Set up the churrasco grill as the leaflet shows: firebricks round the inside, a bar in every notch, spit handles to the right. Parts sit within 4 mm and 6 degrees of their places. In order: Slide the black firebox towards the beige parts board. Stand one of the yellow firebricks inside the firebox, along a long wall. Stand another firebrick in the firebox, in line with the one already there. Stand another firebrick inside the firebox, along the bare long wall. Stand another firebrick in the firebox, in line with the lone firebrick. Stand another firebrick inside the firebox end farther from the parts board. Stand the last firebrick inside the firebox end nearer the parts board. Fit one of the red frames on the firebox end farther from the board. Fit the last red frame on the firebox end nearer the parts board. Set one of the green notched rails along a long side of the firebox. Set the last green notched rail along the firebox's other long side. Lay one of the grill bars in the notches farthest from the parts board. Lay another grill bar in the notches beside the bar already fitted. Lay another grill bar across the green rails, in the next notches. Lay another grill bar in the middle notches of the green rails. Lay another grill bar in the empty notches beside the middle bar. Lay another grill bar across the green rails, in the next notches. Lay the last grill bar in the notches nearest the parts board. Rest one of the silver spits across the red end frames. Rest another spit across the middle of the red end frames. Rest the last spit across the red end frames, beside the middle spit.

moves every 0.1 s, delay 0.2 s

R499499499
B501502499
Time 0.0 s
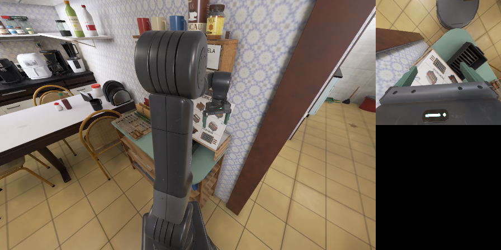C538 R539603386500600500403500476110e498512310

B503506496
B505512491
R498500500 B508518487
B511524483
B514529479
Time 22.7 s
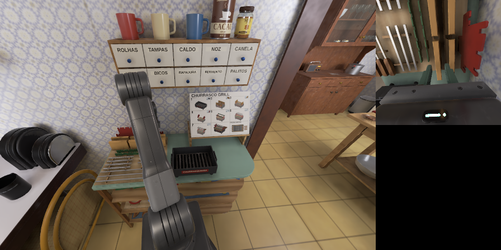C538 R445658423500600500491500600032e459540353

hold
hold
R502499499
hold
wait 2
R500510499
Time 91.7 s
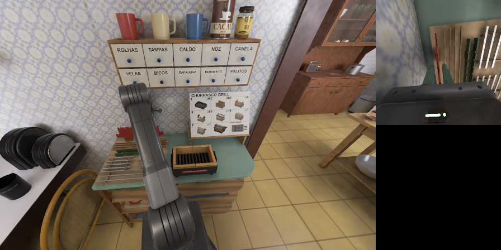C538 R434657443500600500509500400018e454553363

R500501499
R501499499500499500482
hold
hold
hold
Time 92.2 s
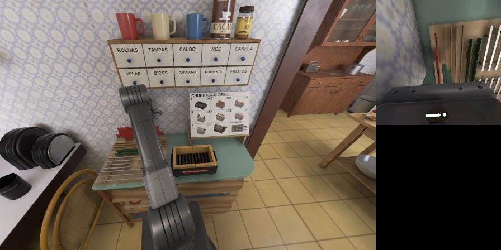C538 R434658443500600500510500400018e453554364

R500499499
hold
hold
hold
R500487499
R501475497500501500500
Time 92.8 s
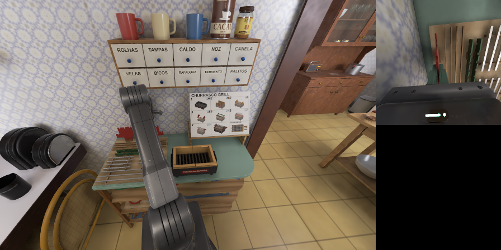C538 R434658443500600500510500400004e453554364

R504467489500503501500
R507467478499505500500
R513474466499509500500
R519483456499513500500
R525488453498516500500
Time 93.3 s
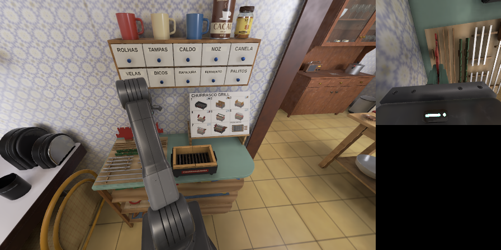C538 R437645434500600499501499400004e457542355

R528488454497517500500
R532488457497518500500
R535486460498518501500
R538483463498518501500
R540481467498519500500
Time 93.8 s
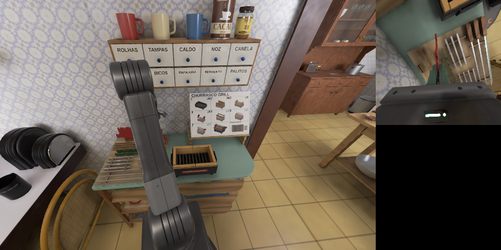C538 R453639410498600496469495405004e468526338

R542479471498519500500
R543478474498518501500
R544477477498517501500
R545476480498517501500
R546475483498517501500
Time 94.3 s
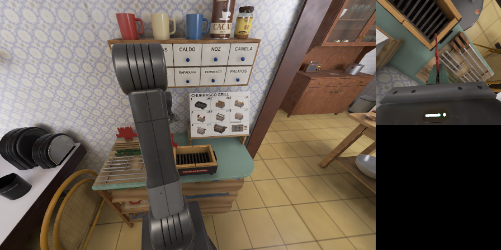C538 R476628394494600493438491422004e481516322

R547476484498517501500
R547476487499517501500
R548476489499516501500
R550478491499516501500
R551480493499516501500
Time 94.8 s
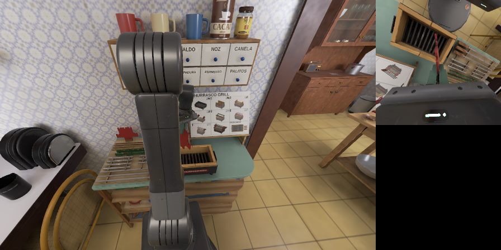C538 R501616386489599493417487446004e491512311

R552482495499515501500
R552486496499515501500
R553493498500515501500
R553501499500515501500
R548515500500513501500
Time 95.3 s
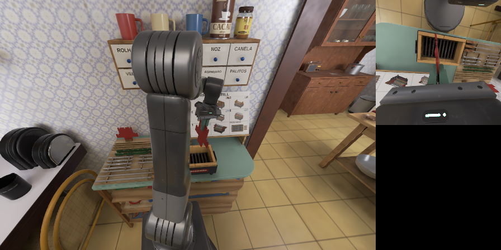C538 R529609384485599496405484473004e498513311

R542528500500511501500
R530538501500508500500
R519543501500504500500
R509537500500502500500
R503526500
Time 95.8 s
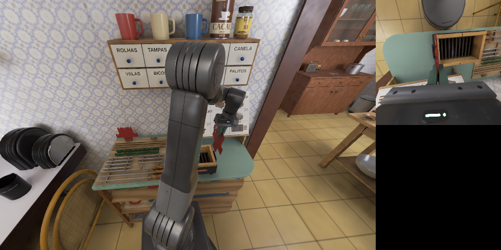C538 R549628384483598499402483491004e510518323

R501512500500500500500
R500503499
hold
hold
hold
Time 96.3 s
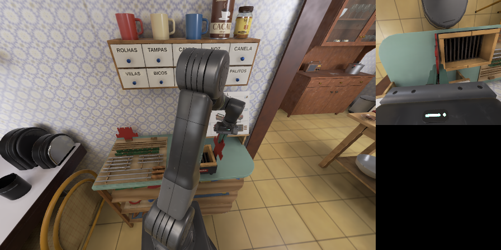C538 R550633384483598498402483491004e512520327

hold
R498498499
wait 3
R499499499
R499502499
R499503499
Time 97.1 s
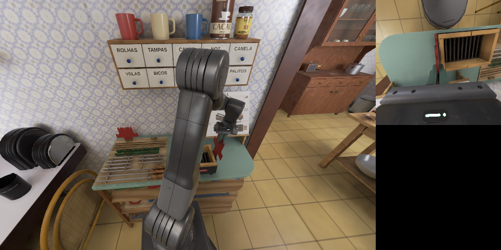C538 R550633384483598498402483491004e512520327

R499504499
R499504499
R499503499
R499504499
R499498499
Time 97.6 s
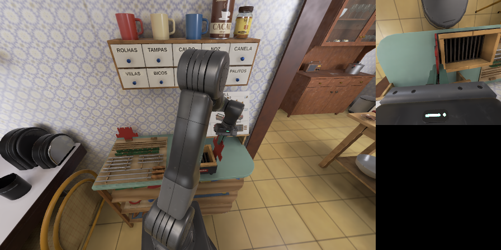C538 R550636384482598498402482491004e513521329

hold
hold
hold
hold
hold
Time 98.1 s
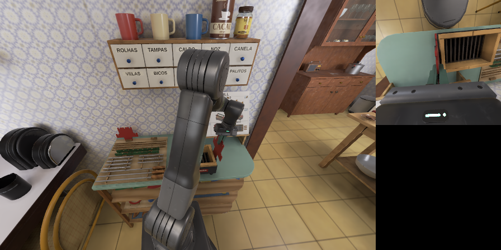C538 R550636384483598498402483491004e512521328

R500499499
R502500499
R503500499
R501501499
R496500499501500494500
R491499499501500489500
R489501498501500488500
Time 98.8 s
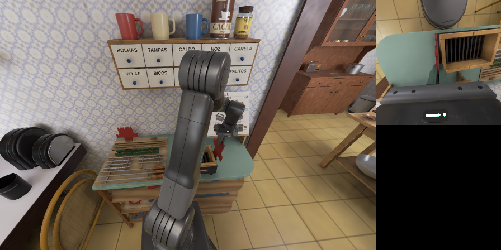C538 R550637384484599499402484491004e512521329

R489503498501500489500
R493508499501500494500
R497511499
R499513499
R499511499500500500500
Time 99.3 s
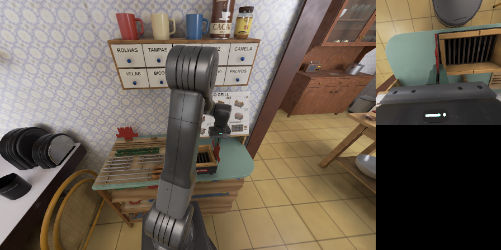C538 R546641384499600500400499491004e507519328

R499507499
R499504499
hold
hold
R499500499500500500514
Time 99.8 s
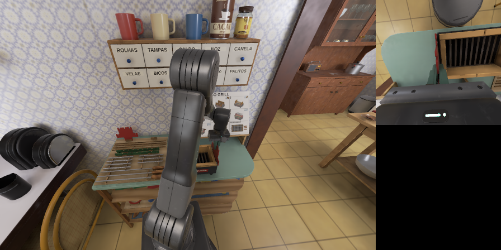C538 R546645384499600500400499491004e508521331

hold
hold
hold
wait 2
R499497499
R499487499
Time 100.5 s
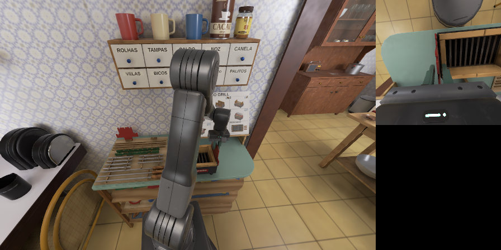C538 R546646384499600500400499491018e508521331

R499475499
R496464500500499499500
R490460501500497499500
R477468505500492500500
R464481509500487500500
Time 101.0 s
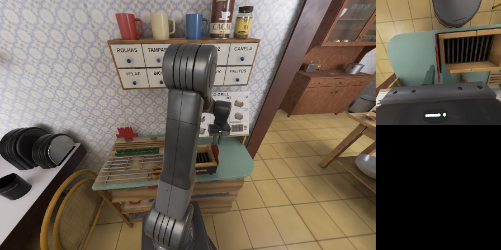C538 R544631384500600500401500489018e504517322

R454493513500485500500
R450501514500484500500
R448506514500483500500
R448508515500483501500
R449510515500484501500
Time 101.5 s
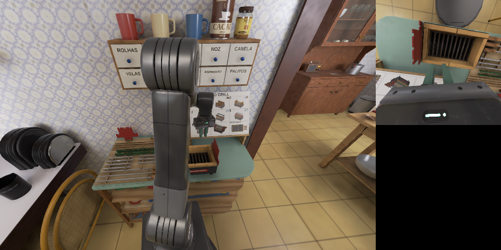C538 R520628391501600500408501462018e494515320

R449511515500484501500
R448510515500484500500
R449510516501485500500
R449510516501486501500
R450509516500486501500
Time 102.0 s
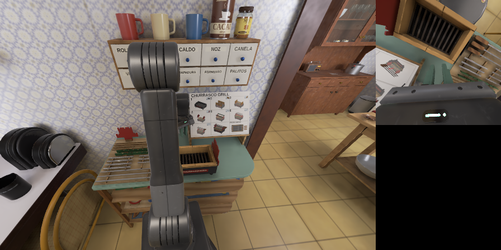C538 R489634401501600500425501433018e485518327

R450509516500485501500
R449509516500485501500
R449508517501486500500
R449507517501487500500
R450507517500486501500
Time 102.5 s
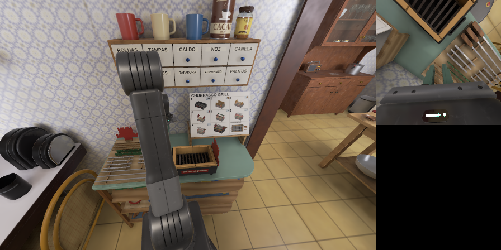C538 R460639410501600500446501416018e472524336

R450507517500486501500
R450506517500487501500
R450505517501487500500
R450505518501487500500
R450504517500487501500
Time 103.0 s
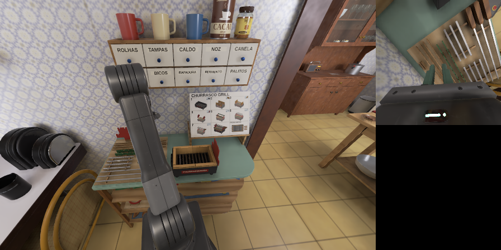C538 R435643419501600500467500405018e457533344

R451504518500488501500
R451503518500488501500
R450503518500488501500
R450503519501488500500
R451503519501489500500
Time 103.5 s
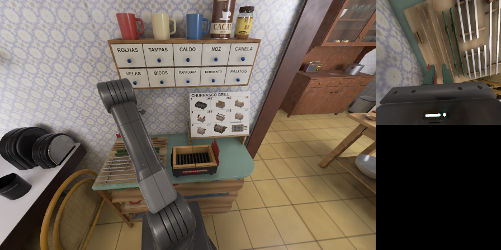C538 R407645429501600500491500400018e442548352

R454503517500489501500
R465503514500492501500
R476504509501495501500
R489502504501497501500
hold
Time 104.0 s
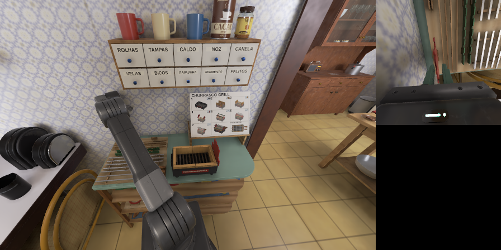C538 R384648438501600500509500400018e429568358

hold
hold
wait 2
R502498500
hold
hold
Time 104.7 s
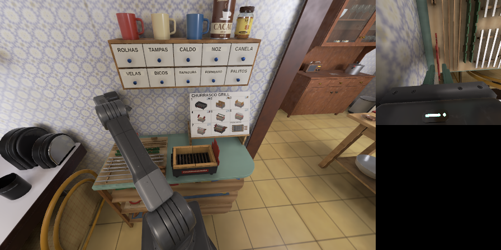C538 R384647438500600500509500400018e429569359

R502499499
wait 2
R501506500
R501513500
R502519500499500500500
R502520499
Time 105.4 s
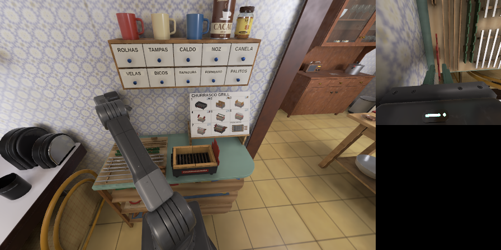C538 R384649438500600500509500400018e429570359

R501517499
R501511499
R502505499
hold
hold
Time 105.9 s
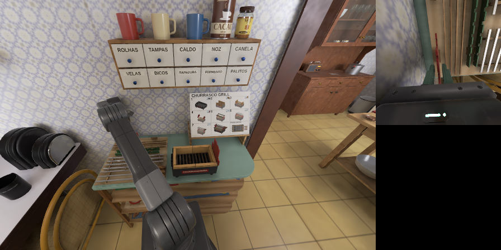C538 R384658438501600499509499400018e428573361

R501499499500500501482
hold
hold
hold
hold
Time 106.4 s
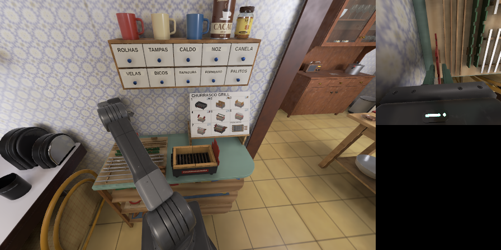C538 R385659438500600499509499400018e428573361

hold
hold
hold
R501486499
R502474499500501500500
R506469495501505500500
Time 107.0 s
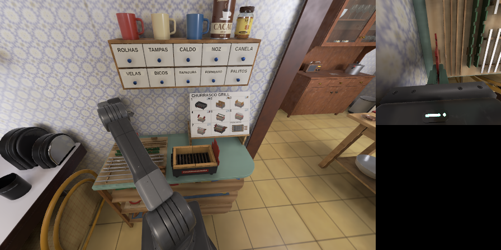C538 R385657438500600499509499400004e429572360

R512472489502509500500
R520477483502514500500
R527483478502517500500
R532488475502518500500
R534489473502519499500
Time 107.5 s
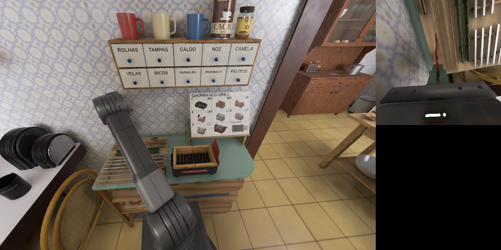C538 R393645431500600503489503401004e435555353

R536490471502519499500
R538490471502518499500
R540490471501518499500
R540490470501519499500
R541490470502519499500
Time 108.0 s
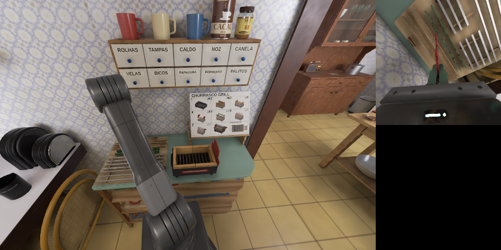C538 R412640417503600506454507411004e447536341

R542490470502519498500
R543490470501519498500
R543489471501518498500
R543489472501518498500
R543489472501519498500
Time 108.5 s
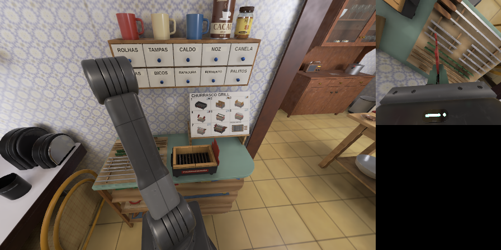C538 R435636401508599508426511434004e460523327

R542489473501519498500
R542489473501519498500
R541491475500519498500
R540492476500518498500
R538495478501518498500
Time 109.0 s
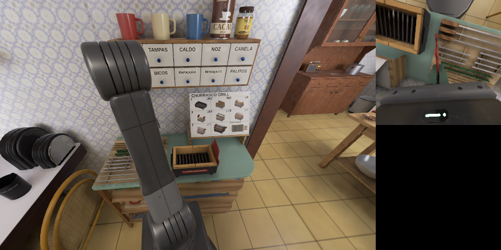C538 R458631386514599505407515465004e473515315

R535498481501517498500
R525504487500512499500
R515508493499507499500
R507505497499504499500
R501500499
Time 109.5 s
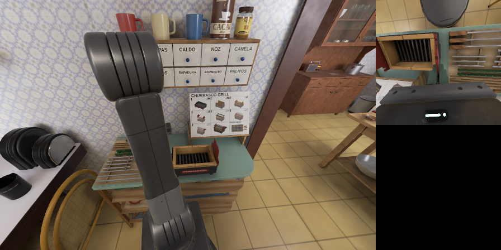C538 R474633378517599501402517490004e478513310

hold
hold
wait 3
R500499499
hold
hold
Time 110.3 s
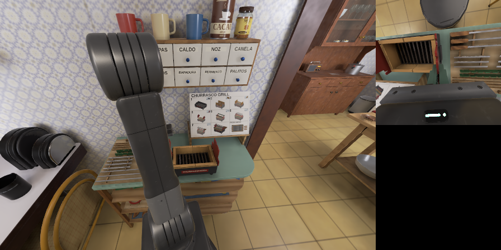C538 R474633377517598501402517492004e478513311

hold
R500500500
R500502500
R500503499501500500500
R500504499
R501504499
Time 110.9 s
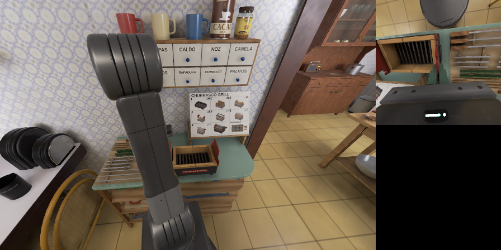C538 R474635378517599502402517492004e478513311

R501504499
R500498499
hold
hold
hold
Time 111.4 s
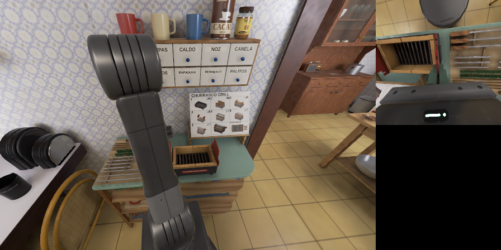C538 R474636378517598502402517492004e478513312

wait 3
R499499499
R498500499
R498501499
R498501499500500501500
R503500500500500505500
R508499500499500510500
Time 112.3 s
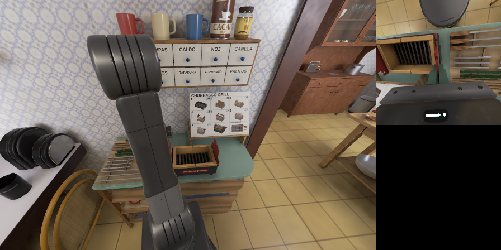C538 R474637377518598502402518491004e477514313

R511501500499500513500
R510504500500500511500
R506508500500500506500
R503512500
R501513500
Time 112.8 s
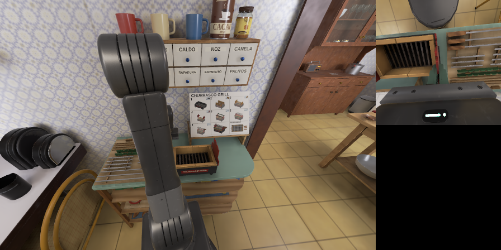C538 R478639378500600501400500491004e481514314

R500511499
R500507499
R500504499
hold
hold
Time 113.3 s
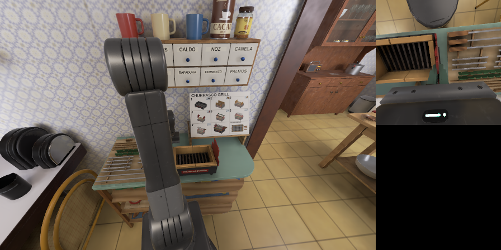C538 R478645378500600501400500491004e480515319

R501500499500500500515
R501500500500500500514
hold
R500500499500500500500
hold
hold
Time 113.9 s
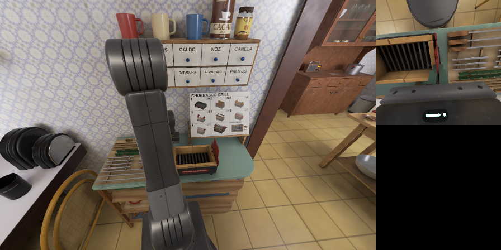C538 R478646378500600500400500491018e480515319

R500498499
R501489499
R500477500
R499468500500502500500
R497465501500504500500
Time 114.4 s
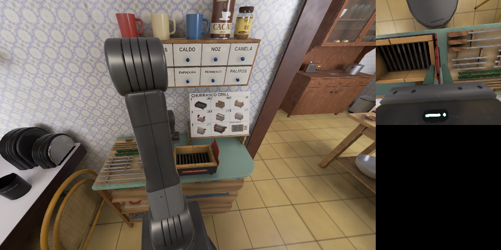C538 R478642378500600500400500491018e481514315

R493471505500508500500
R489481508500512500500
R485490511500515500500
R484496512500517500500
R483501512499518500500
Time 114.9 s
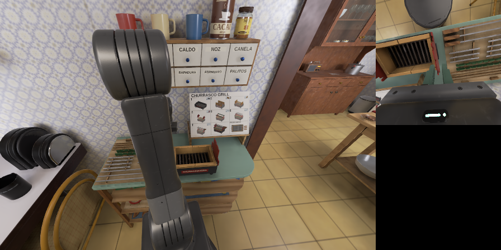C538 R474628381500600501400500506018e482512309

R483504512500518501500
R482507512500518501500
R482509512500518500500
R482511513500518500500
R482512512500518500500
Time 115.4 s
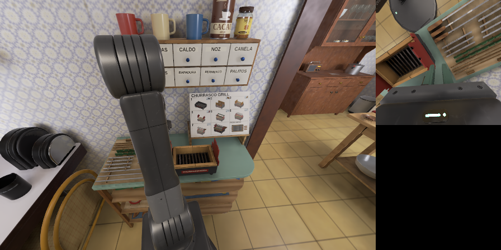C538 R465630388500600500408500540018e477515317

R481513513500517500500
R481515513501517501500
R481516513501518501500
R481517513500518500500
R480518514500518500500
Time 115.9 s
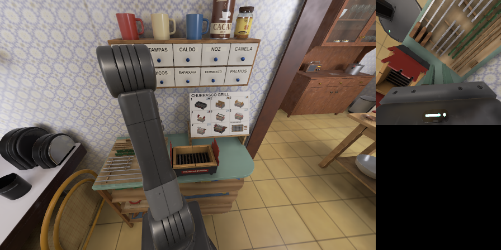C538 R454638395500600500427500568018e470520327

R480520514501517501500
R480521513501517501500
R480521513500518500500
R480523514500518500500
R480525514500517500500
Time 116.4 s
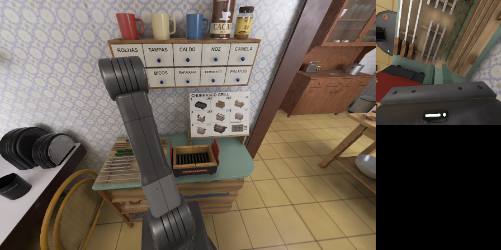C538 R443649403500600500455500589018e460528339

R480526513500517501500
R480526513501517501500
R484523510501513500500
R490518506501508500500
R496510503
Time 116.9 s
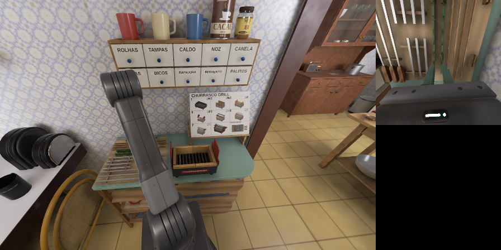C538 R432663411500600500486500599018e451540349

R500502501500501501500
hold
R501499499
R499500499
R492502498
